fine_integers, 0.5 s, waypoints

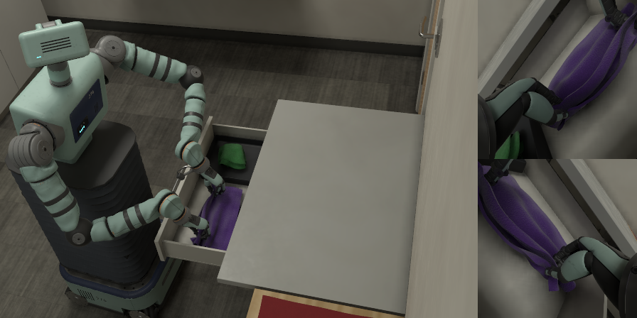R 499 -112 682, -9 -2 -100, 97 22 -9, 3, tips 17 30 105, 19 47 105, 5 46 105. L 480 76 682, -9 0 -100, -100 2 9, 2, tips 13 -29 105, 18 -42 105, 6 -44 104. Base. Camera 1181 -1142 2320, -30 62 -73, 94 34 -10
49927,-11183,68168,-19258,-24033,1108,348,1684,3017,10452,1898,4653,10456,492,4597,10514,48021,7558,68232,21522,-21975,-979,166,1332,-2863,10460,1840,-4200,10548,556,-4378,10440,0,0,0

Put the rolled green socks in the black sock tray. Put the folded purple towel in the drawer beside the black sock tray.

49551,-11319,67768,-19223,-24002,1199,24,1722,6182,8731,1670,2849,9541,439,3570,10008,47645,7422,67832,21483,-21944,-1002,11,1738,-6103,8813,1442,-1833,9158,436,-3514,9985,3,-4,1
